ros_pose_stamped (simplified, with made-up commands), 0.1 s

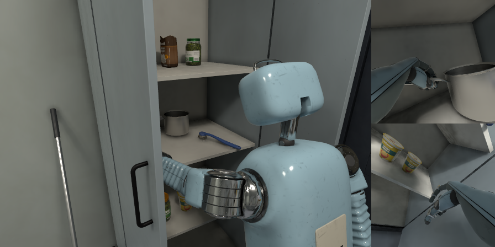R 380 -194 590, 6 -9 -99, 92 -39 9, 24, tips 17 52 128, 25 119 127, 5 67 95, -11 120 123, -27 130 106. L 885 77 982, 30 -55 -78, -85 21 -48, 0, tips 17 -85 123, 24 -96 126, 6 -93 126, -11 -94 122, -27 -113 107. Camera -234 456 1373, 84 -42 -34, -45 -89 -2
right_pose: {position: {x: 0.3802, y: -0.1937, z: 0.5902}, orientation: {x: 0.834, y: 0.550, z: 0.001, w: 0.053}}
right_gripper: {position: 0.0243}
right_thumb: {thumb_x: 0.0170, thumb_y: 0.0521, thumb_z: 0.1281}
right_index: {index_x: 0.0249, index_y: 0.1189, index_z: 0.1274}
right_middle: {middle_x: 0.0053, middle_y: 0.0670, middle_z: 0.0953}
right_ring: {ring_x: -0.0113, ring_y: 0.1198, ring_z: 0.1225}
right_little: {little_x: -0.0275, little_y: 0.1298, little_z: 0.1063}
left_pose: {position: {x: 0.8851, y: 0.0766, z: 0.9822}, orientation: {x: 0.536, y: -0.777, z: 0.329, w: 0.032}}
left_gripper: {position: 0.0000}
left_thumb: {thumb_x: 0.0170, thumb_y: -0.0854, thumb_z: 0.1233}
left_index: {index_x: 0.0239, index_y: -0.0963, index_z: 0.1263}
left_middle: {middle_x: 0.0065, middle_y: -0.0927, middle_z: 0.1258}
left_ring: {ring_x: -0.0111, ring_y: -0.0937, ring_z: 0.1223}
left_little: {little_x: -0.0270, little_y: -0.1133, little_z: 0.1065}

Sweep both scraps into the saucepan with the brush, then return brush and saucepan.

right_pose: {position: {x: 0.3799, y: -0.1937, z: 0.5903}, orientation: {x: 0.834, y: 0.550, z: 0.001, w: 0.053}}
right_gripper: {position: 0.0248}
right_thumb: {thumb_x: 0.0170, thumb_y: 0.0512, thumb_z: 0.1275}
right_index: {index_x: 0.0256, index_y: 0.1190, index_z: 0.1273}
right_ring: {ring_x: -0.0113, ring_y: 0.1200, ring_z: 0.1226}
right_little: {little_x: -0.0274, little_y: 0.1298, little_z: 0.1063}
left_pose: {position: {x: 0.8867, y: 0.0787, z: 0.9714}, orientation: {x: 0.532, y: -0.777, z: 0.335, w: 0.033}}
left_gripper: {position: 0.0003}
left_thumb: {thumb_x: 0.0177, thumb_y: -0.0921, thumb_z: 0.1203}
left_index: {index_x: 0.0233, index_y: -0.0912, index_z: 0.1242}
left_middle: {middle_x: 0.0063, middle_y: -0.0913, middle_z: 0.1254}
left_ring: {ring_x: -0.0111, ring_y: -0.0945, ring_z: 0.1224}
left_little: {little_x: -0.0271, little_y: -0.1130, little_z: 0.1067}
